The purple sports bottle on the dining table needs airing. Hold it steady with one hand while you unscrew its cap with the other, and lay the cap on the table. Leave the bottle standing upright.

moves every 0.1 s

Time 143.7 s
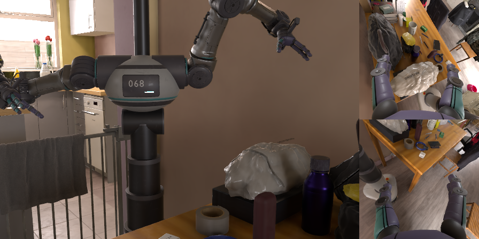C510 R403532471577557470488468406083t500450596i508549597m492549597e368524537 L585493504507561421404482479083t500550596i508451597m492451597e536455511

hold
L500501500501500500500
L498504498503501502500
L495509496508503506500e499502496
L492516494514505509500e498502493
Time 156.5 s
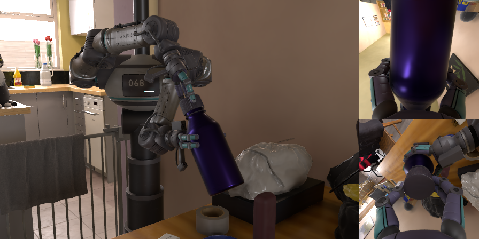C510 R505520420536584461486547587035t500476596i508523597m492522597e450491475 L513537411564483425576499565061t500537596i508463597m492464597e504501474

R499499500487470514500
R499497502492483508500
R498496502
R498497501500499500500
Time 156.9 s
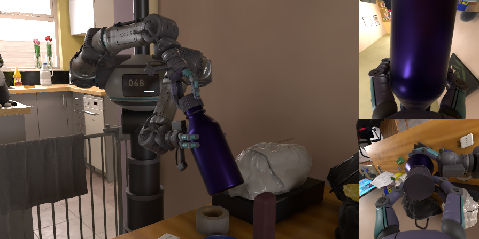C510 R505519420536584460456553573035t500476596i508523597m492522597e449491475 L514536411564483425576499565061t500537596i508463597m492464597e504501474

hold
hold
hold
R496491505
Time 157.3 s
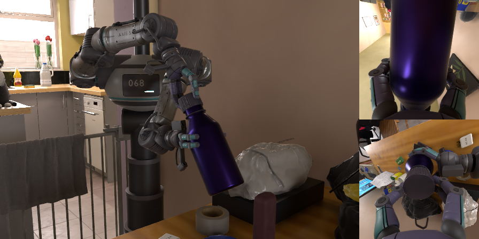C510 R505519421537584461456553573035t500476596i508523597m492522597e449491475 L514536411564483425576499565061t500537596i508463597m492464597e504501474

R493483509 L501499502500500501500
R493485507500500501500 L510498509501497503500
R496493504501500501500 L521496517502494507500
R498498504502499502500 L530495524503491510500
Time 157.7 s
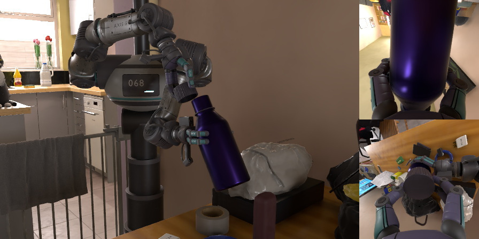C510 R502514423536585462456552573035t500476596i508523597m492522597e445486474 L520536416570489429572503570061t500537596i508463597m492464597e506497474

R498501504502499503500 L536495529504489511500
R497505505502499503500 L540496532505487512500e531474506
R496510507503499504500 L542497532505486513500e535478508
R496516508504499505500 L543498531505485512500e534481510
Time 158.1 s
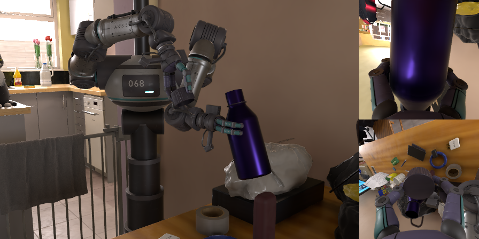C510 R501517426532589466452546575035t500476596i508523597m492522597e444487474 L538535429582508444556509583061t500537596i508463597m492464597e519485476

R496522509505499505500 L543499530505485511500e533483512
R495530511505499506500 L543502528505485511500e533487513
R494538513506498507500 L543504526505484510500e532492513
R493544516507498507500e493517492 L543507523505483509500e530498512
